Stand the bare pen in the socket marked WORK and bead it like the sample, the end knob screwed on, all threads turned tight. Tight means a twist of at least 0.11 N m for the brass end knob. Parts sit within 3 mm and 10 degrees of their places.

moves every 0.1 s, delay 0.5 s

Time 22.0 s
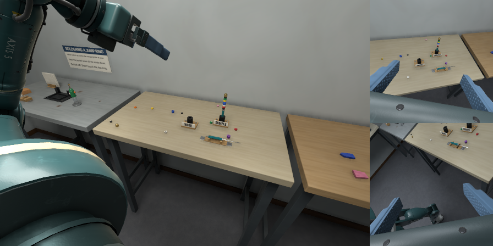C535 R577540288442562553579527555110e622561210 L481519354550555567575510435110e403544321 E540535

hold
B501501501
B503504503
B505508505
B508513508
B511517510
B514521513
B517524515
B519527517
B520530519
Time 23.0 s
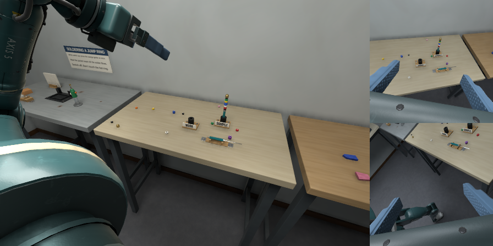C535 R577540288442562553579527555110e621561211 L481519354550554567576510435110e403544321 E540535

B521533521
B523536522
B524537522
B525538523
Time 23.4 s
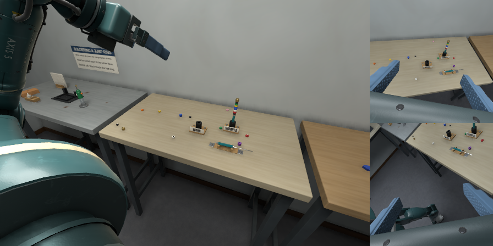C535 R577540288442562553579527555110e621561212 L481519354550554567576510435110e402544322 E540535

B525539524
B526539525
B526540525
B525539524
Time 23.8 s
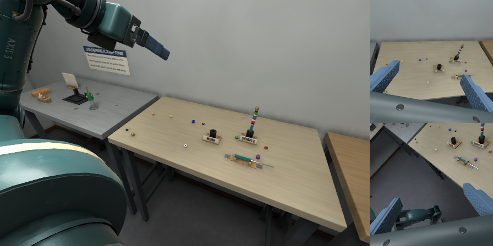C535 R577540288442562553579527555110e621561213 L481519354550554567575510435110e402544322 E540535

B524538523
B523536523
B522534522
B521532520
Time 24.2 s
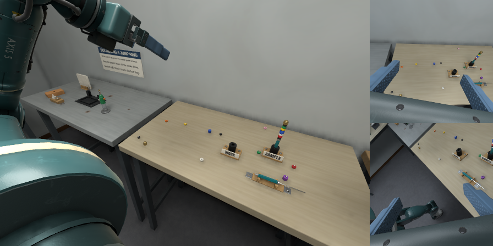C535 R577540288442562553579527555110e621561213 L481519354550554567575510435110e402544322 E540535

B520529518
B518526516
B515522514
B512519512
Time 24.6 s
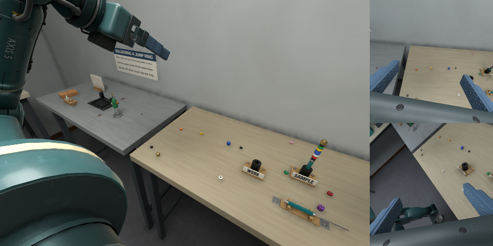C535 R577540288442562553579527555110e621561213 L481519354550554567575510435110e402544322 E540535

B510515510
B508511507
B505507504
hold
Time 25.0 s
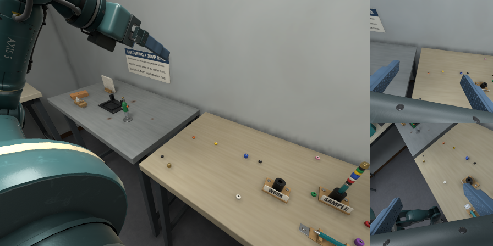C535 R577540288442562553579527555110e622561211 L481519354550555567575510435110e403544321 E540535

hold
hold
hold
hold
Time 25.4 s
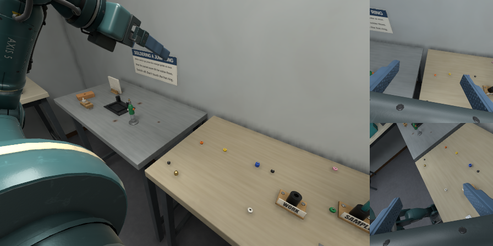C535 R577540288442562553579527555110e622561210 L481519354550555567575510435110e403544320 E540535

hold
hold
E498501
E481506
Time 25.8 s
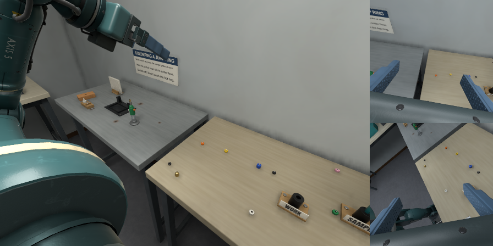C535 R577540288442562553579527555110e622561210 L481519354550554567575510435110e403544321 E540535

E451515
E418525
E395533
E391534
E408529
E441518
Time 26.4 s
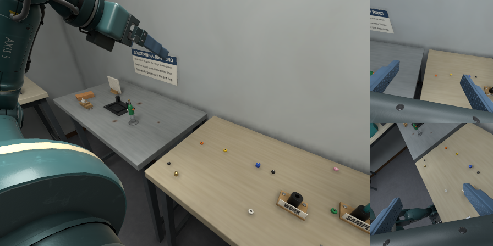C535 R575540291440562551577527558110e622561214 L476519353548554569578510438110e400544317 E538535

hold
hold
hold
hold
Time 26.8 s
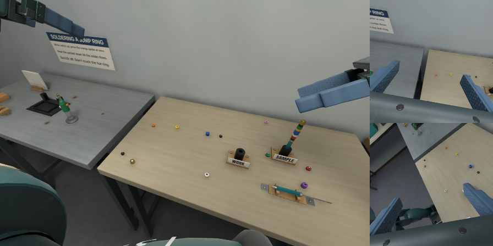C543 R543537317425562522547527584110e617558266 L427516333515554582596510475110e372541269 E514543

hold
hold
R502504500500499500460
R505510500501499499460
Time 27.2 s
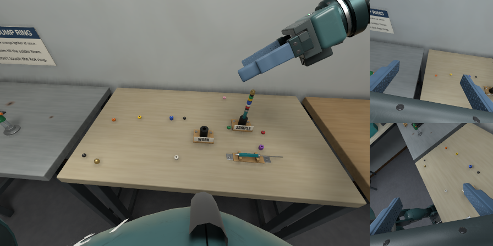C545 R529536323422562511534527590110e611557283 L413515322503554584599510490110e368540250 E505545

R511520500502498498460
R515529500503496497460
R520538500503495496460
R523544500504495496460
R524546500505494496462
R524546500505494495500
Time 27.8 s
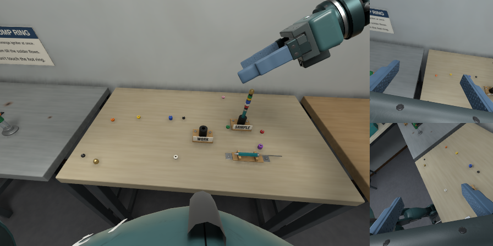C545 R530539323423563511533526591095e612559281 L412515321503554584599510490110e368540250 E505545

R524547501504494495500
R524548501504494495500
R524547500504494495500
R525547500505495495500
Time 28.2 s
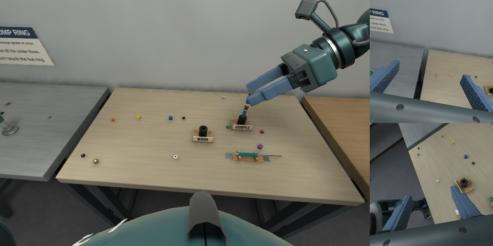C545 R539556323425566509528519594059e618567271 L412515321503554584599510490110e368540250 E505545

R525547500505494495500
R524545501504494496500
R521540500503495496500
R517533500503496496500
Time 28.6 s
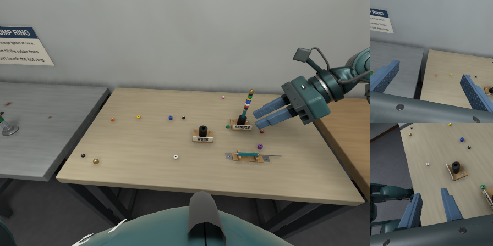C545 R549576323429571507520511597035e621572260 L412515321503554584599510490110e368540250 E505545

R512523500503497497500
R507514500
R503507500
hold
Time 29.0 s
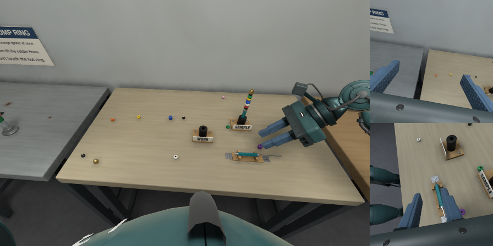C545 R560595324433574505512504599035e623574252 L412515321503554584599510490110e368540250 E505545

R500500500
hold
hold
R497502501
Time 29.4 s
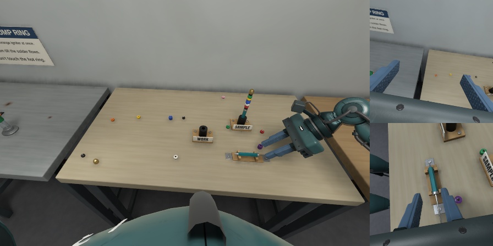C545 R564604324436576506509500600035e623575250 L412515321503554584599510490110e368540250 E505545

R492505503
R487509504500499500500
R484511505
R485512504
R488511502
R492510501
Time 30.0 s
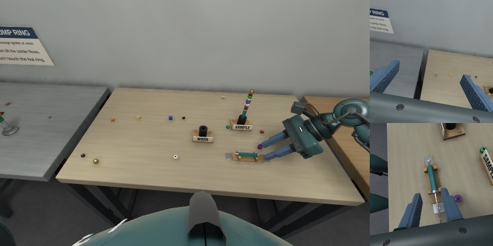C545 R563605324436576506509500600035e623576251 L412515321503554584599510490110e368540250 E505545

R494508500
R496504500
hold
R500500500
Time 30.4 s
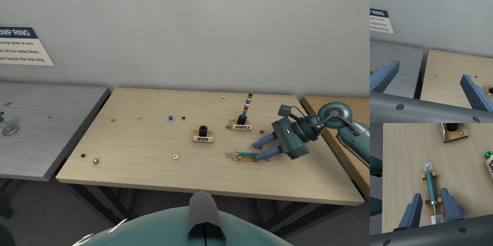C545 R557610326436576505508500600035e620579254 L412515321503554584599510490110e368540250 E505545

R501500500500500499474
hold
hold
hold
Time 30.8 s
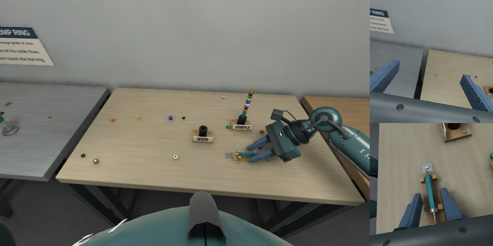C545 R555612326436576505508500600035e619580254 L412515321503554584599510490110e368540250 E505545

hold
hold
hold
R500500500500500500496
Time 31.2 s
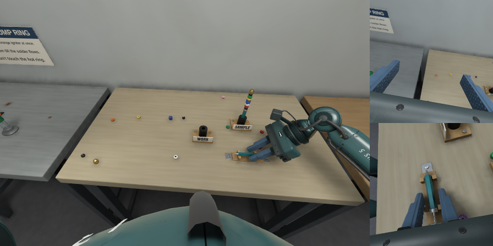C545 R555612326436577505508500600018e619580254 L412515321503554584599510490110e368540250 E505545

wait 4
R500495500 L500506501499500500460
R500488500 L499513502499501500460
R499476501501499499500 L497525504497502500460
R497469502502498497500 L496535506496503500460
R493476504504495492500 L495546508495504500460
R489488506506493488500 L495553508494504499460
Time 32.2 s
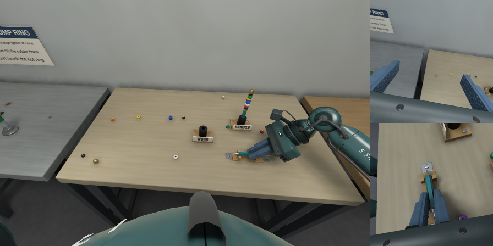C545 R555612326436577505508500600012e619580254 L412515321503555584599510490109e368541250 E505545

R486495507507492486500 L496556508493504500461
R487497507507491485500 L496556508493504500500e512538485
R488496507507491485500 L497556506493504500500e513534481
R488496508508492485500 L499556504494504500500e515532480
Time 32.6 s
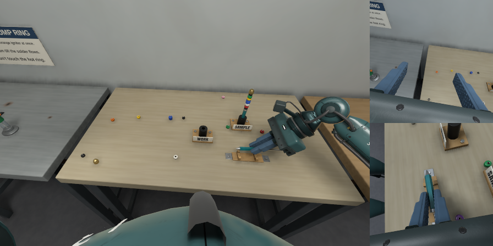C545 R554602326439579506506498600012e619576259 L411527323506558581599510486073e369554250 E505545

R488496508508492485500 L501556502494505500500e515529479
R488496507507491485500 L502556500493505500500
R488496508507491485500 L503557499493504500500
R487496508507491485500 L504556497494504500500
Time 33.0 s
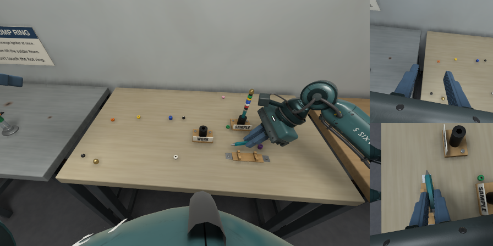C545 R549600329456590507492488599012e614575269 L410551327511566575598507479037e375571244 E505545

R487495508507491485500 L505556495494504499500
R488495508507492485500 L506554495493504499500
R488495508507492485500e486482520 L506549495494504500500
R488495508508491485500e485476521 L505542496495503500500
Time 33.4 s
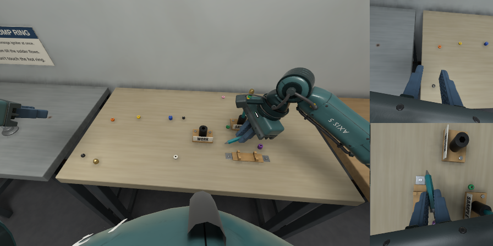C545 R544598332476596513476481595012e608572279 L410575327516572567596505472030e381582235 E505545

R488494508508491485500e485474520 L503529497497502500500
R487494508507491486500e483475519 L501518498498501500500
R487493509507491486500e481474518 L500508499
R487494509507492485500e479474517
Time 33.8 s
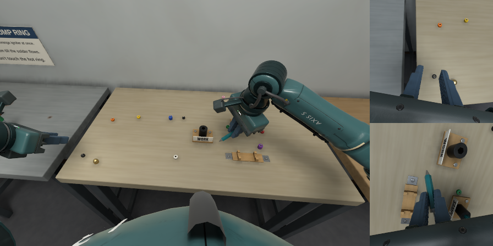C545 R538596336496598521460479589012e600566288 L413598326520578559594501466030e386588227 E505545

R487494508507492485500e477472516
R487493508507491485500e476473514
R487492509507491486500e475473512
R486493509507491486500e475475510
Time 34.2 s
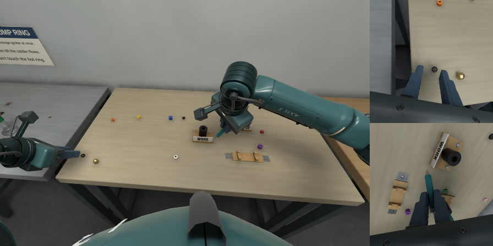C545 R533594340514594533444480581012e593555296 L414609325522580555593500463030e388589225 E505545

R486493509507491485500e473475509
R486493508507492485500e470475507
R488495507506493488500e474477504
R491498506505494490500 Le499500501
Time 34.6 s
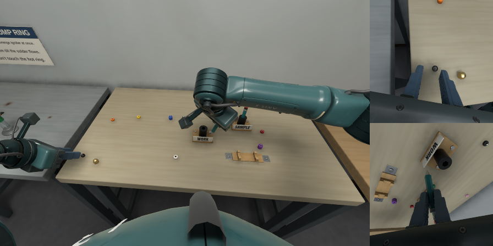C545 R528591343529585545431487571012e583544303 L414609325522580555593500463030e388589225 E505545

R495504503503496494500
R498509501
R499508500
hold
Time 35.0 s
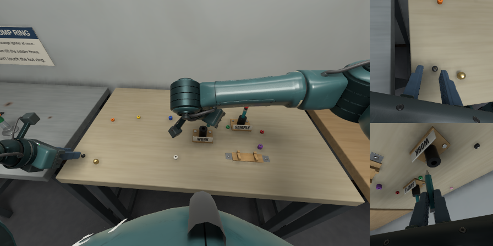C545 R522588347540572557421496561012e571534306 L414609325522580555593500463030e388589225 E505545

R500500499
hold
R500501500 L501501500
R499503502 L505503502
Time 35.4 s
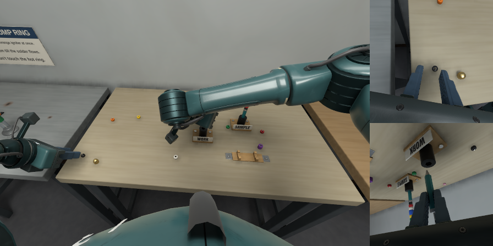C545 R520590348542567561418500557012e568533306 L414609325522580555593500463030e388589225 E505545

R498506503500501499500 L509506505
R498509503 L509510508
R499510501 L506513509
R500510500 L503512507
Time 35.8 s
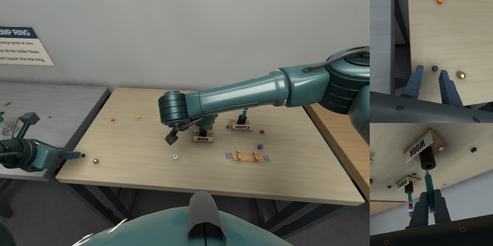C545 R520591348542567561418500557012e568533306 L414609325522580555593500463030e388589225 E505545

R500510500 L502508505500500500479
R499513500
R500515500 L500501501
R500514500
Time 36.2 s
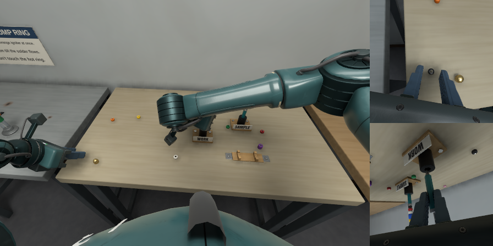C545 R519594349544566561418501558012e566535306 L417613327522580555593500463030e389590228 E505545

R500511500501500500516 L500500500500500500495
hold
R500502500
R500500500 L500500500500500500504
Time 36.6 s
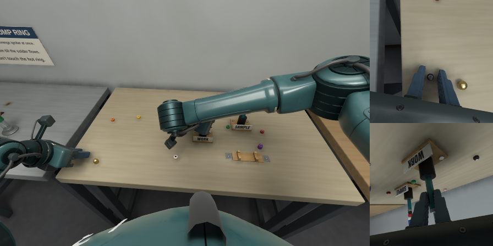C545 R519599349543566561418501558012e565538306 L418615329522580555593500463014e389591229 E505545

hold
hold
hold
hold
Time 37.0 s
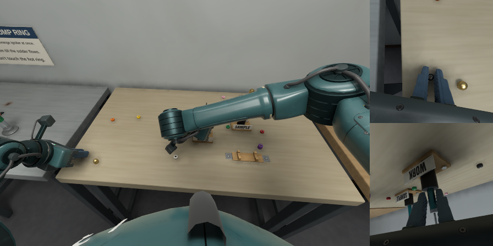C545 R519602349544566561418500558026e564540306 L418615329522580555593500463012e389591229 E505545

hold
R498496497 L500495499
R495492492 L501488498500501500500
R490484484500500501500 L506480498500502500500
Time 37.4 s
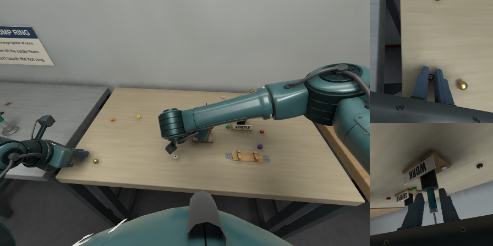C545 R519602349544566561418500558028e564540306 L418615329522580555593500463012e389591229 E505545

R491480478499501502503e496481500 L516474499500504500500e495497505
R511487477499503508500e520482498 L531474504500507500500e492494525
R534499480499504515500 L544478508499511500500e490494538
R546508486499505518500 L550480510499512501500e494495545
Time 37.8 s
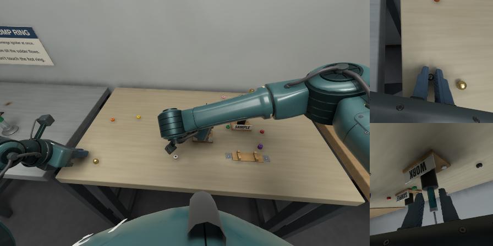C545 R518601348543566561418500558028e564539306 L418613328522580555593500463012e388590229 E505545

R546509491499505519500 L551480510500512500500e501497547
R541510497499505519500 L550481510500512499500e508500549
R538510503499505518500 L551481510500512499500e516503551
R536509508499504518500 L551480511500512500500e523504551
